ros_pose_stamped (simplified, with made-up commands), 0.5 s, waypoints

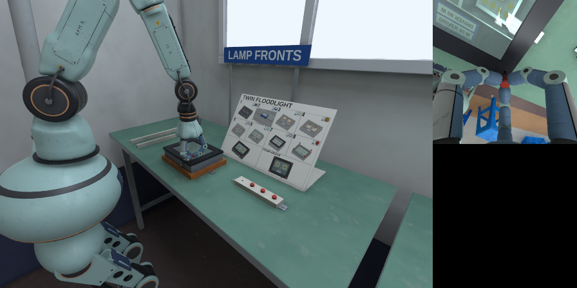R 317 -118 86, 1 -1 -100, 8 -100 1, 11, tips 0 -13 132, 11 6 132, -13 7 132. Base. Camera -19 -722 450, 55 73 -41, 80 -61 -1
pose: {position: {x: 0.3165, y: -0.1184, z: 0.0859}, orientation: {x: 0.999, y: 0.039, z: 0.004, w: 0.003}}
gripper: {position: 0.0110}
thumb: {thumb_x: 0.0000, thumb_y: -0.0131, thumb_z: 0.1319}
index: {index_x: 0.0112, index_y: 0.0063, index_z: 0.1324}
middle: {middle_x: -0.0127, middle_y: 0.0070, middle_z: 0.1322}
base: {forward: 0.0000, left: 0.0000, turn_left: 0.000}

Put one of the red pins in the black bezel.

pose: {position: {x: 0.3160, y: -0.1172, z: 0.0728}, orientation: {x: 0.999, y: 0.035, z: 0.005, w: 0.000}}
gripper: {position: 0.0000}
thumb: {thumb_x: 0.0000, thumb_y: -0.0110, thumb_z: 0.1307}
index: {index_x: 0.0066, index_y: 0.0050, index_z: 0.1302}
middle: {middle_x: -0.0086, middle_y: 0.0051, middle_z: 0.1299}
base: {forward: -0.0001, left: -0.0001, turn_left: 0.000}
